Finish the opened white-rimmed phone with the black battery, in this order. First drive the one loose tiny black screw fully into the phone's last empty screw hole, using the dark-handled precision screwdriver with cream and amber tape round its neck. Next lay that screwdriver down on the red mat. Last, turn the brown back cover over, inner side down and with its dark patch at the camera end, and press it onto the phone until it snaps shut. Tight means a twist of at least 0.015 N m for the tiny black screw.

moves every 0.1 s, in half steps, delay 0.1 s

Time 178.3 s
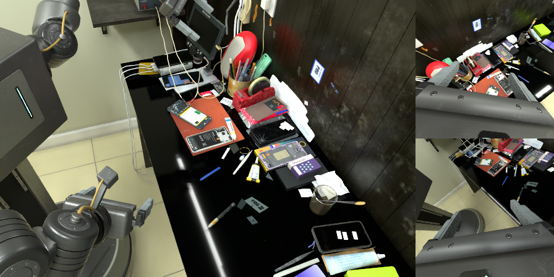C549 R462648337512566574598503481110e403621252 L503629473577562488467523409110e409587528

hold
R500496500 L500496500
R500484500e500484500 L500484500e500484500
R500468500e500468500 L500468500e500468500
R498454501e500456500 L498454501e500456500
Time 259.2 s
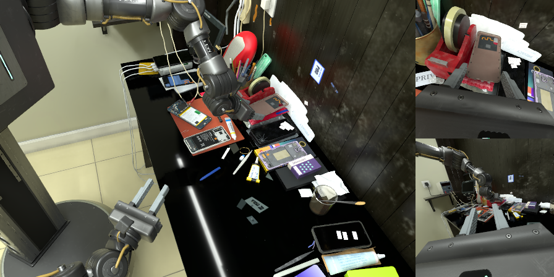C549 R476674362543489589590495456034e390662270 L552708466569557544554500416075e488618475

L467438470494528513500
L451458468490540519500
L441468470489548521500e446460607
L438468468489550521500e437472607
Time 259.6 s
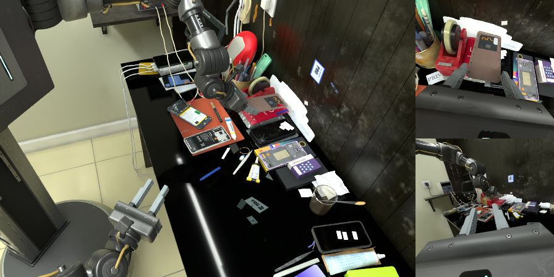C549 R476674362543489589590495456034e390662270 L546695459570565529538501407075e484607487

L436468467489552521500
L435468465489552521500
L435468465488552518500
L435466465486554514500
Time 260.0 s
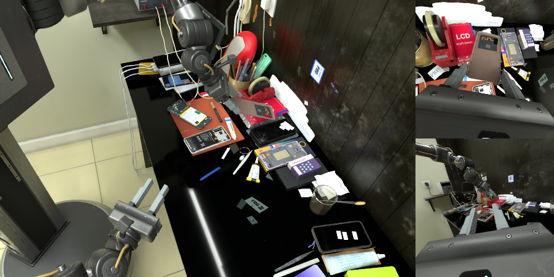C549 R476674362543489590590494456034e390662270 L533688453564576499503497400075e471602507

L435464465482554509500
L436462467481554507500
L433464466481554505500
R501498502498498501540 L433464466482554503500
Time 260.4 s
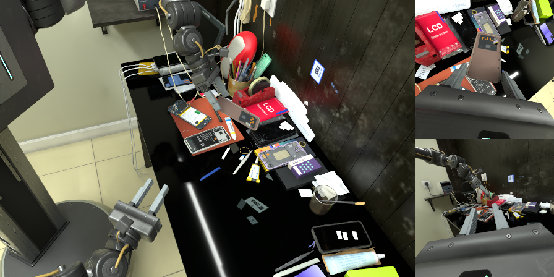C549 R476674362543489589590495456034e390662270 L519681446552579468466485407075e457602520

R504488516495490509540 L431462467480554504500
R508472531489480515540 L432460469479554502500
R512456551484470524540 L432460469476552499500
R514446563478460532535 L433460471473550496500
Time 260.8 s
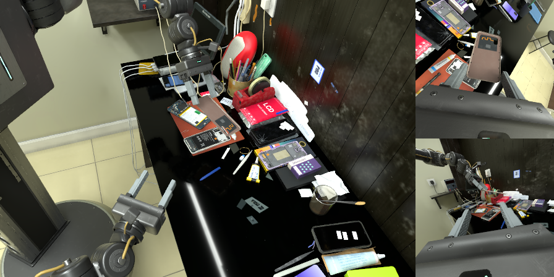C549 R477671365537494593593498463065e395657270 L505673439533574442435473429075e446603527

R515438571472456537500 L431458471471550492500
R515438571470458538500 L433458473470548490500
R513444570470462533500 L431458471468548491500
R508456564474468527500 L434460474469546493500
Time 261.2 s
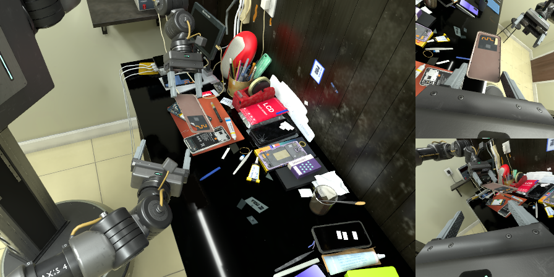C549 R480657381503520598598520493100e418635278 L489663432510557418412467466075e439604531

R502474559482478520500 L443466480474538495500e497508499
R499490556490488513500 L455472483481530495500
R495504553495494504500 L474484489490518495500
R493512548498498501500
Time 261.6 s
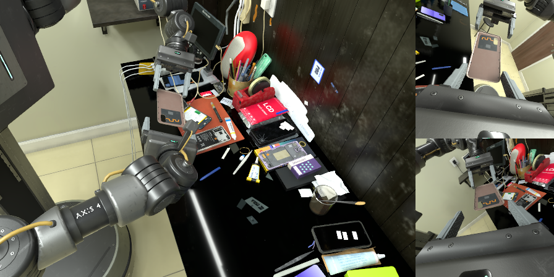C549 R481653394486530594595532503100e431620295 L479657428490543410405468495075e438605531

R493516543
R494514539 L500500500
R497506525
L498498501498500501500
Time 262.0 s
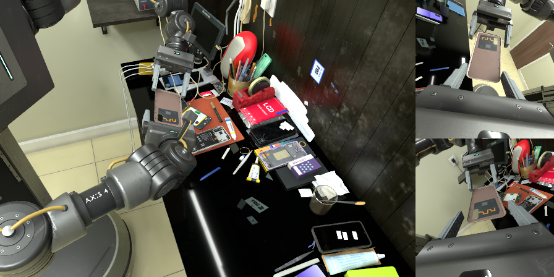C549 R479656403485531594594533504100e433622301 L478657428489543410405468496075e438605531

hold
hold
R499500498
hold
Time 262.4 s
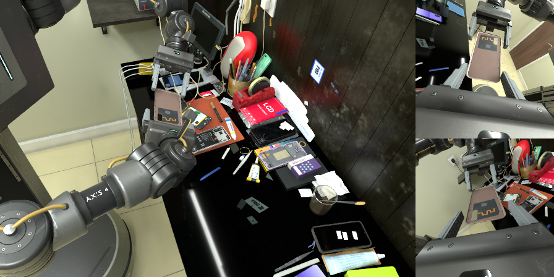C549 R480656403486531594594533504100e433622302 L478657428489542410405467497075e438605531

L500500500
R500500500500500500497
hold
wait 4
R499498498500500500497
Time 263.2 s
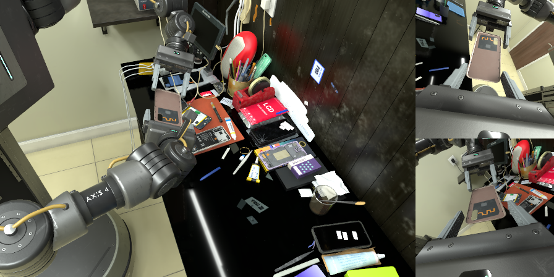C549 R480656403486531594594533504097e433622302 L478657428489542410406467497075e438605531

hold
R500500500500500500497
R498500501
R498500501500500500497
